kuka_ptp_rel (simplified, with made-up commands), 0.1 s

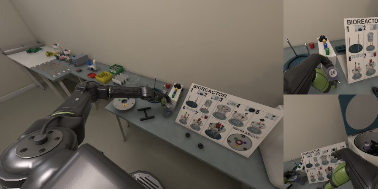R joints -2 56 33 128 -99 71 -117, 420 -308 1140, 29 77 -58, 93 -36 -1, 96, tips 15 -12 123, 21 106 124, 4 106 125, -13 107 122, -28 104 102. L joints 66 46 -85 99 48 -35 82, 551 91 918, 2 -58 -82, -100 -3 0, 38, tips 16 -20 124, 24 -72 125, 6 -72 125, -10 -43 56, -22 -42 51. Torso joints 458. Base. Head 30 44. Camera 94 40 1432, 63 36 -69, 50 -87 0

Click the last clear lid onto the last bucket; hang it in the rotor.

L: GRIP(22.6)
